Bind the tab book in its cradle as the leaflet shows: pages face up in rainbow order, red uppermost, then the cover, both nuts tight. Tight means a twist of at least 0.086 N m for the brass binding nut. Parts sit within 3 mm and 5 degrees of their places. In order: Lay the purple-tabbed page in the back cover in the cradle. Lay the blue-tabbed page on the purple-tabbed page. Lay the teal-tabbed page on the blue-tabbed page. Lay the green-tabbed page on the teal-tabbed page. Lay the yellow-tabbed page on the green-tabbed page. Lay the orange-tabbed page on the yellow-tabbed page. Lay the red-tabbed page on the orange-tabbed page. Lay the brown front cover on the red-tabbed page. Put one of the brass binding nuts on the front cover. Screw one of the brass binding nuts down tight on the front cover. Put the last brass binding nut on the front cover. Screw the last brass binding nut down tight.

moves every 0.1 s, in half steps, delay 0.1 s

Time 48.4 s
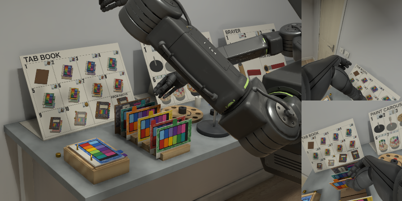C520 R512616592430561463471522593010t512528604i517551606m504551605r489552602l477553591e622566589 L480536556486553584599500517080t513510603i518411604m503410605r489410602l476412586e501528449

R517510560535470501500
R517512560535470499500
R517512560533468499500e498498499
R516512558533470499500e494496498
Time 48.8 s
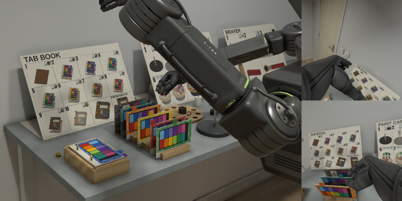C520 R515619603437569464453503588010t512528604i517551606m504551605r489552602l477553591e625565589 L480536556486553584599500517080t513510603i518411604m503410605r489410602l476412586e501528449

R508518548529474499500e484496498
R500522533525480500500e476498498
R490524514516488500500
R488524499
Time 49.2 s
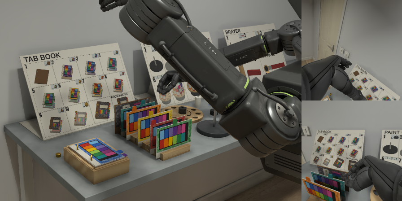C520 R517622612443575466440489579010t512528604i517551606m504551605r489552602l477553591e623564589 L480536556486553584599500517080t513510603i518411604m503410605r489410602l476412586e502528449

R489516493504498501500
R493508494
hold
hold
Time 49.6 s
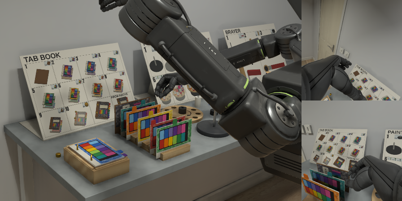C520 R515625611443575467438487578010t512528604i517551606m504551605r489552602l477553591e621567589 L480536556486553584599500517080t513510603i518411604m503410605r489410602l476412586e502528449

hold
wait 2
R502498494
R500498492
hold
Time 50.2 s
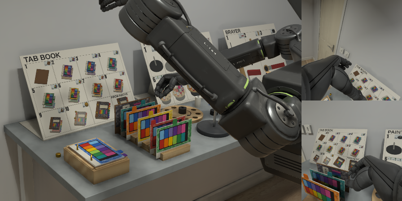C520 R515626611443575467438487578010t512528604i517551606m504551605r489552602l477553591e621568589 L480536556486553584599500517080t513510603i518411604m503410605r489410602l476412586e502528449

hold
hold
R491514487
R480526482
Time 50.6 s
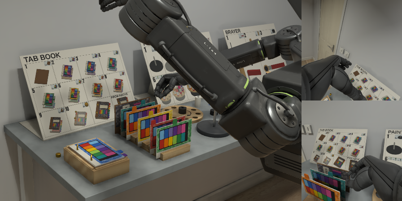C520 R514626611443575467438487578010t512528604i517551606m504551605r489552602l477553591e621568589 L480536556486553584599500517080t513510603i518411604m503410605r489410602l476412586e502528449

R477532479498500499500
R479528484t500501500i501496499m500498500r500498500l500498500
R483522485t500504500i501494499m500496500r500495500l500496500
R487518486i500494500l500496500
